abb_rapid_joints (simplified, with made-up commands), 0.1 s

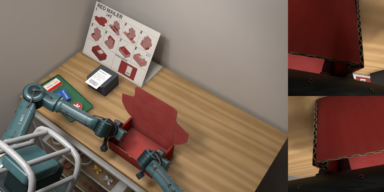R joints 86 37 -96 109 49 -74 78, 537 -125 811, 58 -1 -81, -2 100 -2, 10. L joints 97 32 -110 107 54 -69 87, 540 111 812, 59 3 -81, 0 100 3, 10. Torso joints 262. Base. Camera -123 -514 2141, 51 39 -76, 62 -78 1
T_ROB_R: MoveAbsJ [86.3,37.2,-96.4,108.9,49.3,-74.2,78.1], v10, fine, tool0;
T_ROB_R: g_MoveTo 9.9;
T_ROB_L: MoveAbsJ [97.4,31.7,-109.8,107.2,53.8,-68.5,86.7], v10, fine, tool0;
T_ROB_L: g_MoveTo 9.6;
Set_torso [262.1];
Set_base [0.0,0.0,0.0];

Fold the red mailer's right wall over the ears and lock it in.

T_ROB_R: MoveAbsJ [84.9,35.1,-98.3,106.5,47.9,-74.7,77.9], v200, fine, tool0;
T_ROB_R: g_MoveTo 7.7;
T_ROB_L: MoveAbsJ [97.1,31.0,-110.4,106.4,54.0,-69.3,86.4], v80, fine, tool0;
T_ROB_L: g_MoveTo 7.6;
Set_torso [260.4];
Set_base [0.0,0.1,0.0];
